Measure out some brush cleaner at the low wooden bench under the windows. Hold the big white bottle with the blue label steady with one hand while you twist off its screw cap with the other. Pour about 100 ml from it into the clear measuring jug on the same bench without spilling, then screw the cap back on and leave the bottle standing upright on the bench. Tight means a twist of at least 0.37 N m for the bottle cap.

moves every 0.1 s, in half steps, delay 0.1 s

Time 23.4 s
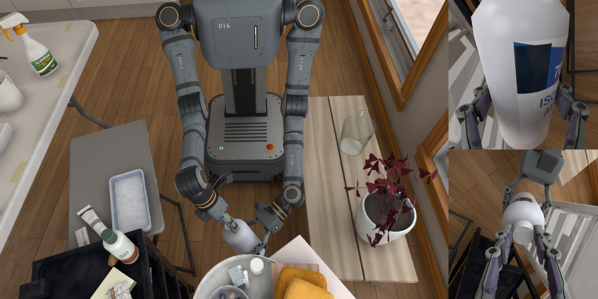C554 R485716337534593487583464458034e459680424 L493747331424530442450530581079e545704441

R501496503450368516500
R501496503452368517500
R501496503452368517500
R501496503452368517500
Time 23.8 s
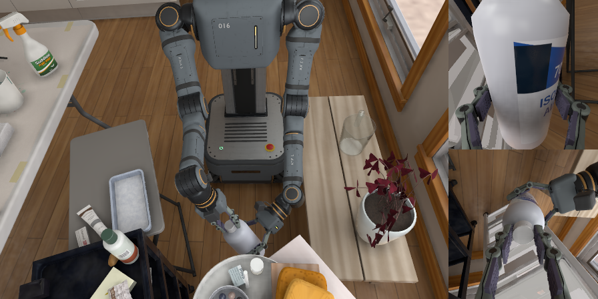C554 R485716337534593487589473535034e459680424 L493747331424531442450530581079e545704441

R498496504452368517500
R498496504452368517500
R498496504452368517500
R500496504451368518500
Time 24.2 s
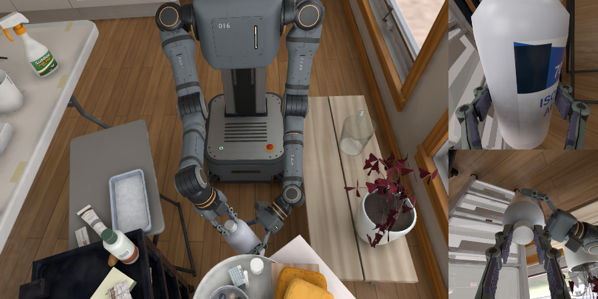C554 R485716337534593486541498591033e459681424 L493747331424531442450530581079e545704441

R500496504451368518500
R500496504451368518500
R499496502453368519500
R499496502453368519500
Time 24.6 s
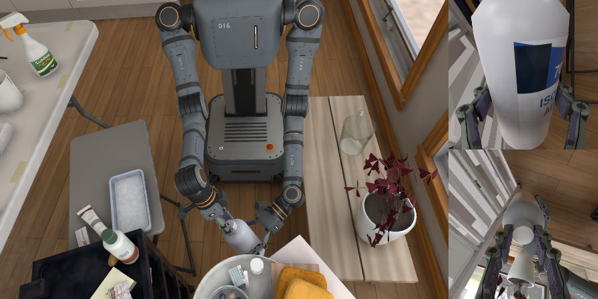C554 R485716337534593486467526591034e459681424 L493747331424530442450530581079e546704441

R499496502453368519500
R498496504451368518500
R498496504454374517511
R498496504466408514500
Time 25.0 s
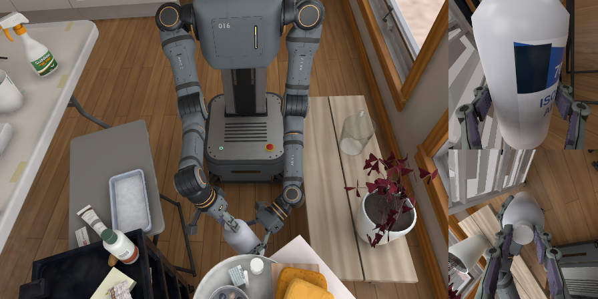C554 R485716337535593487414537535034e458681424 L493747331424530442450530581079e546704441

hold
hold
R501496503500502500500
R501496503516540494500
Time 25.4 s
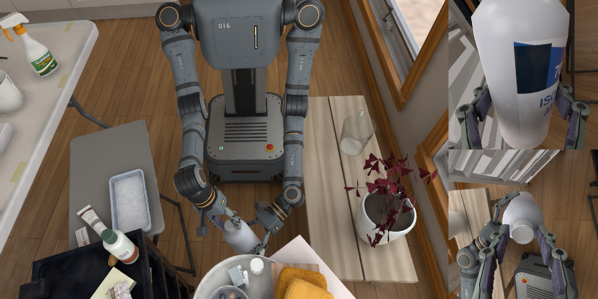C554 R485715337534593487408536513045e459681424 L493747331424530442450530581079e546704441

R499498502529582488500
R499498502541612485500
R499498502546624483500
R501496503547628481500
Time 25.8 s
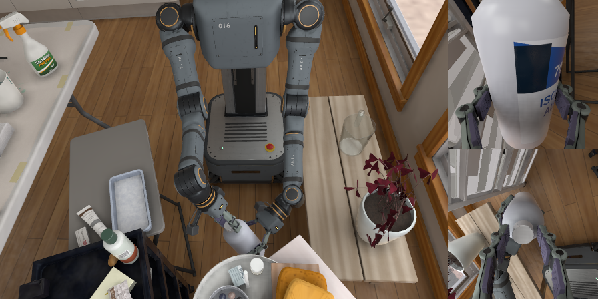C554 R485716337534593487431534564045e459681424 L493747331424530442450530581079e545704441

R499496502545624482500
R499498502533590488500
hold
R501498503508518497500
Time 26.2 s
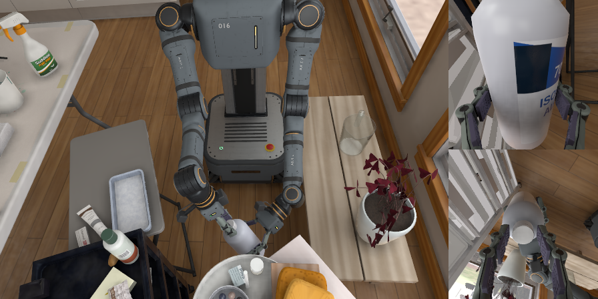C554 R485716337534593487479521596045e458681424 L493747331424530442450530581079e545704441

R501496503501504498476
hold
R499496502500500500500
hold
